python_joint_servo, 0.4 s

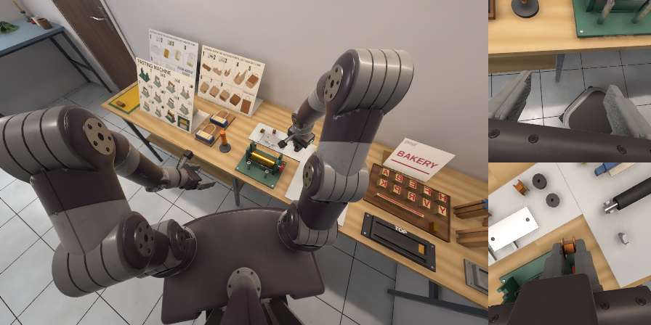R joints 13 22 0 129 -38 20 79, 401 -315 156, 16 -25 -95, -84 -55 0, 17. L joints 10 -5 43 133 105 35 15, 326 110 131, 36 -50 -79, -80 -60 1, 94. Torso joints 692. Base. Camera 8 -10 744, 50 -7 -86, -15 -99 0
right.servo_j([0.223, 0.380, 0.002, 2.254, -0.658, 0.352, 1.371])
right.gripper.move(0.017)
left.servo_j([0.172, -0.084, 0.746, 2.328, 1.837, 0.607, 0.257])
left.gripper.move(0.094)
torso.move(0.692)
base.move(0.000, 0.000, 0.000)

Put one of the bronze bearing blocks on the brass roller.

right.servo_j([0.004, 0.194, 0.030, 2.426, -0.706, 0.326, 1.375])
right.gripper.move(0.000)
left.servo_j([0.172, -0.086, 0.735, 2.335, 1.828, 0.606, 0.267])
torso.move(0.690)
